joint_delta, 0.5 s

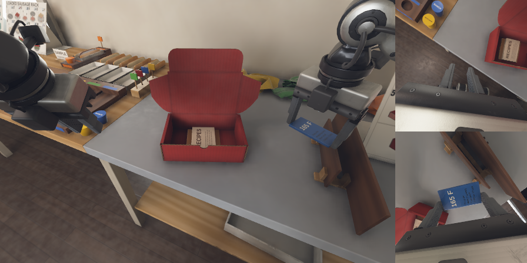R joints 94 52 -79 109 -89 105 -72, 428 -237 129, 7 -9 -99, -79 -62 0, 89. L joints 141 63 -121 135 -87 76 -113, 380 227 162, 42 -1 -91, -1 -100 0, 30. Torso joints 297. Base. Head 2 41. Camera 124 3 378, 75 3 -66, 4 -100 0

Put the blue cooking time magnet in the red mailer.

R484246483343454448274496
